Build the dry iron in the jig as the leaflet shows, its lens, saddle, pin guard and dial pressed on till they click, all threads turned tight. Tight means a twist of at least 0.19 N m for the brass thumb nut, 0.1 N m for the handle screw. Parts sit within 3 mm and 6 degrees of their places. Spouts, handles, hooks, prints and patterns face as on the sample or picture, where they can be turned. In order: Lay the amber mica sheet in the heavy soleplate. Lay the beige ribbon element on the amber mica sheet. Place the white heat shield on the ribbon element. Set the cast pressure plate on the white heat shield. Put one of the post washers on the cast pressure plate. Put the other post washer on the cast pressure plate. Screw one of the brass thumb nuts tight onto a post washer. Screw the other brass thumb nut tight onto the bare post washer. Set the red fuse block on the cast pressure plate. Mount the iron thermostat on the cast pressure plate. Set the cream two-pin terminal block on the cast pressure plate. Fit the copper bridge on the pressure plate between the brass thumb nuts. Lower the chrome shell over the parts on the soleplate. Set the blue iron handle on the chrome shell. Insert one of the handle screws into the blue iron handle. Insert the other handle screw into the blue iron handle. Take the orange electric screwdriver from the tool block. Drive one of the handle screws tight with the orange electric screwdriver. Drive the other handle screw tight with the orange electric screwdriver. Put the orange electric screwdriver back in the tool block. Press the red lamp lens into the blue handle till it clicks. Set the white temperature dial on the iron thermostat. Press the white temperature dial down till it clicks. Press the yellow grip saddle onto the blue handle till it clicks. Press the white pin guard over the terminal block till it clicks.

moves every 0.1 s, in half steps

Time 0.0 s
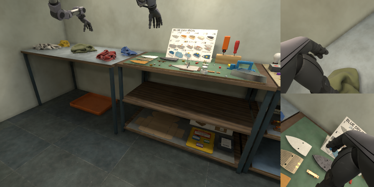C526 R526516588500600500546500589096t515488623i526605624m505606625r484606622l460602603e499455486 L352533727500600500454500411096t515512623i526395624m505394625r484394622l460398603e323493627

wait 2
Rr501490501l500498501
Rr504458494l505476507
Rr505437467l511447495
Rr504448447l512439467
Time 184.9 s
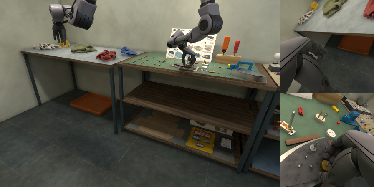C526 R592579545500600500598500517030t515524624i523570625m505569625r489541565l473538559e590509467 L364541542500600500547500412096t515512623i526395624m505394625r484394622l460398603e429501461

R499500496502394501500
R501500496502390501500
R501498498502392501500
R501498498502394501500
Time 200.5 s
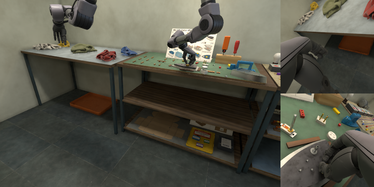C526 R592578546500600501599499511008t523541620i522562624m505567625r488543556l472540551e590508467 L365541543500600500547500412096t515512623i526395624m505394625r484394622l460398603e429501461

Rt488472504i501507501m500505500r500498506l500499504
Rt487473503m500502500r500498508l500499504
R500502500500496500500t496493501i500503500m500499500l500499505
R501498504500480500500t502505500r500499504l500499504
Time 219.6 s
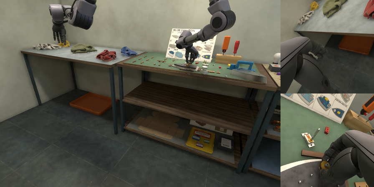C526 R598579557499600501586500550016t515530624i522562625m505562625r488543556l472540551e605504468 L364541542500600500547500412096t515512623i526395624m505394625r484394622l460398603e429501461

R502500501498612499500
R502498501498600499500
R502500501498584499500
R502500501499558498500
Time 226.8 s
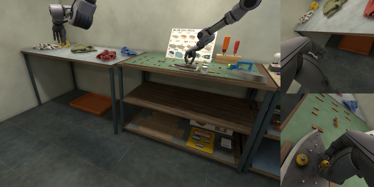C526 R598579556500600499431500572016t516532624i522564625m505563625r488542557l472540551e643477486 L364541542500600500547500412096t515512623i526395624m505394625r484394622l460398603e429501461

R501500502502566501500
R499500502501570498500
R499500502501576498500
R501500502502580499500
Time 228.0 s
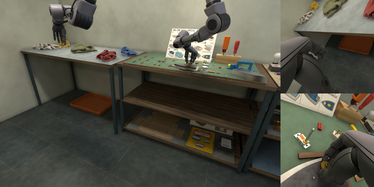C526 R598579557500600501595500532017t515530624i522562625m505562625r488543556l472540551e601507472 L364541542500600500547500412096t515512623i526395624m505394625r484394622l460398603e429501461

R502500501498598499500
R502500501498582499500
R502500501498560499500
R502500501498530499500
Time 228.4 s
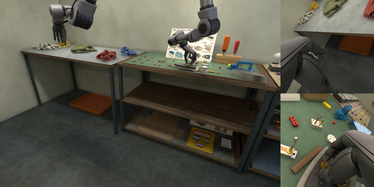C526 R598579557500600501598500482017t514531624i522562625m505562625r488543556l472540551e595512484 L364541542500600500547500412096t515512623i526395624m505394625r484394622l460398603e429501461

hold
hold
hold
hold
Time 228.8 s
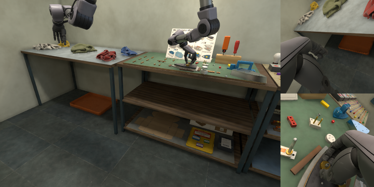C526 R598579557500600500598500479017t514530624i522562625m505562625r488543556l472540551e595512486 L364541542500600500547500412096t515512623i526395624m505394625r484394622l460398603e429501461

Rt501509498i500497499m500497499
Rt500501500i500499500m500499500
Rt500499500i500501500m500501500
hold
Rt500500499i500501500m500501500
Rt500499500i500502500m500502500
Rt500496500i500505500m500505500
Rt501495500i501505500m500506500r500498504l500498504
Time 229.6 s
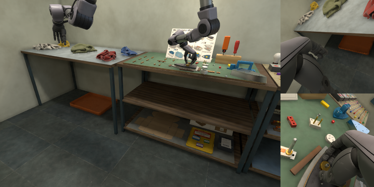C526 R598579557500600500598500479023t514527625i522565625m505565625r488543556l472540551e595512486 L364541542500600500547500412096t515512623i526395624m505394625r484394622l460398603e429501461

Rt501497500m500504500r500497506l501497505
Rr500497507l501498506
R500500500500488500500r500499506l500499505
R498500499500464500500
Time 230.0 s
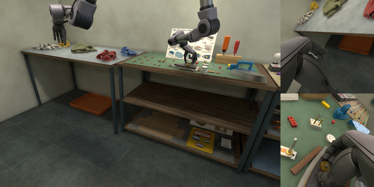C526 R598579557500600500598500480030t515524624i522569625m505569625r489539562l473538556e595512485 L364541542500600500547500412096t515512623i526395624m505394625r484394622l460398603e429501461

R497500497500438500500r500501503l500500502
R499500498500414500500
R501500498502398501500
R501500498502392501500
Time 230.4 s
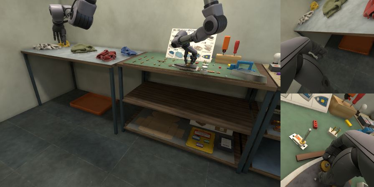C526 R598579557500600499592500538030t515524625i522569625m505569625r489540566l473538559e600507473 L364541542500600500547500412096t515512623i526395624m505394625r484394622l460398603e429501461

R501500498502392501500
R501498498502392501500
R502498499501394502500
R502500499499392502500
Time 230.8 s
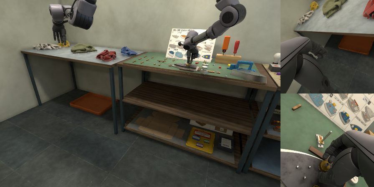C526 R598579556501600500548500588030t515524625i522569625m505569625r489540566l473538559e617496465 L364541542500600500547500412096t515512623i526395624m505394625r484394622l460398603e429501461

R502500499499396502500
R501498498501406502500
R500498500501412502500
R502498501499422502500
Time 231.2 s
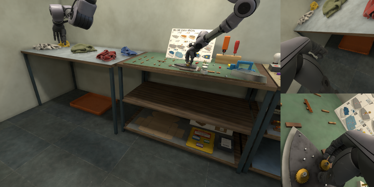C526 R598579556501600500470500595030t515524625i522569625m505569625r489540566l473538559e633485471 L364541542500600500547500412096t515512623i526395624m505394625r484394622l460398603e429501461

R503498503499430502500
R504500501500434500500
R502500501500432500500
R500500500498432499500
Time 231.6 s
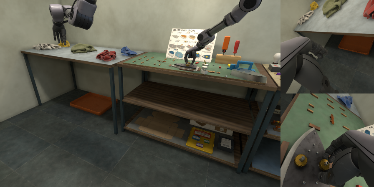C526 R599579556500600501433500574030t515524625i522569625m505569625r489540566l473538559e643478484 L364541542500600500547500412096t515512623i526395624m505394625r484394622l460398603e429501461

R499500502498432499500
R499500502498428499500
R500498500498416501500
R499496502498408501500
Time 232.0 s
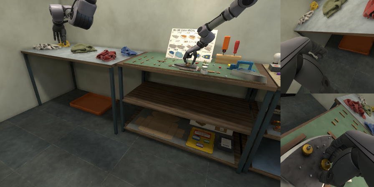C526 R599579556501600501405501531030t515524625i522569625m505569625r489540566l473538559e647473501 L364541542500600500547500412096t515512623i526395624m505394625r484394622l460398603e429501461

R499498502498402501500
R499500502498394501500
R499500502498392499500
R499500502498394499500
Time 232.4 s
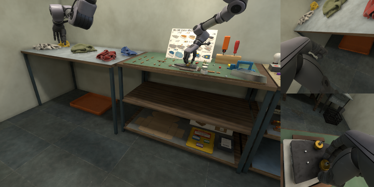C526 R599579557499600501412500452030t515524625i522569625m505569625r489540566l473538559e639483509 L364541542500600500547500412096t515512623i526395624m505394625r484394622l460398603e429501461

R500500500497408497500
R501500498497434497500
R501500498499464498500
R500500500499486498500
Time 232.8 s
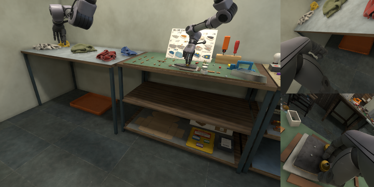C526 R598579557499600500446500416030t515524625i522569625m505569625r489540566l473538559e628493511 L364541542500600500547500412096t515512623i526395624m505394625r484394622l460398603e429501461

hold
Rt500503500i500498500m500498500
Rt500506500i500495500m500495500
Rm500495500
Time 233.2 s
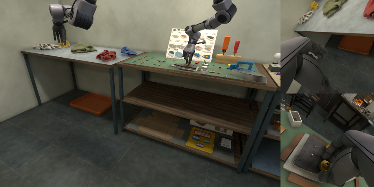C526 R598579557500600500447500415026t515526625i522567625m505567625r489540566l473538559e627494511 L364541542500600500547500412096t515512623i526395624m505394625r484394622l460398603e429501461

Rt500505500i500495500m500495500
Rt500505500i500500499m500495500
Rt500502500i500501500m500498500
Rt500505498i500497499m500498498r500500499
Rt501509497i499493499m500496498r500500497l500500498
